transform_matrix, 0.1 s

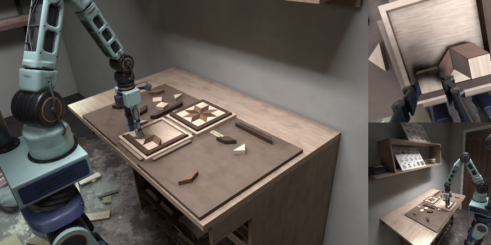R 361 103 63, 0 -1 -100, -2 -100 1, 43. Base. Camera -132 -950 736, 49 71 -50, 78 -61 -10
matrix: 1.000 -0.018 -0.005 0.361 -0.018 -1.000 -0.013 0.103 -0.005 0.013 -1.000 0.063; gripper: 0.043
base: 0.000 0.000 0.000

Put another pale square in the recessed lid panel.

matrix: 1.000 -0.018 -0.005 0.361 -0.019 -1.000 -0.013 0.103 -0.005 0.013 -1.000 0.063; gripper: 0.053
